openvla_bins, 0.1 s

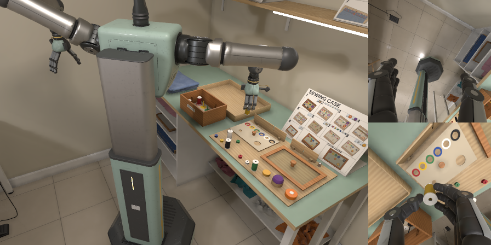R 367 -94 1470, -3 84 55, -10 54 -84, 25, tips 0 -21 145, 23 16 146, 0 22 147, -23 16 146. L -647 -313 1411, -2 82 57, 65 -42 63, 126, tips 0 76 145, 23 -74 147, 0 -74 147, -23 -74 147. Base. Camera 917, 2 -83 -56

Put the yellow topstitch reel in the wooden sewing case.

118 118 141 128 126 127 21 128 128 128 128 128 128 128 128 128 128 128 128 128 128 128 128 128 128 255 128 128 128 128 128 128 128 128 128 128 128 128 128 128 128
